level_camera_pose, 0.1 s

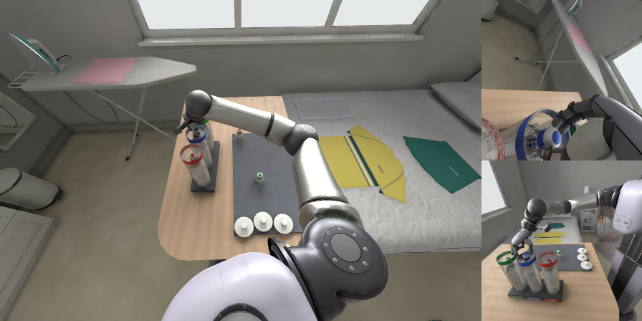R -179 463 432, 1 100 -1, -60 1 80, 25, tips 12 19 104, 20 56 105, 5 58 105, -9 34 54. Base. Head -21 57. Camera 735, 0 84 54, 100 0 0
R455616358501600499440501580025t500500500i500500500m500500500r500500500 B500500500 E500500

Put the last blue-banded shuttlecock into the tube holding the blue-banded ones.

R455613358501600499440501580038t500491500i500510500m500509500
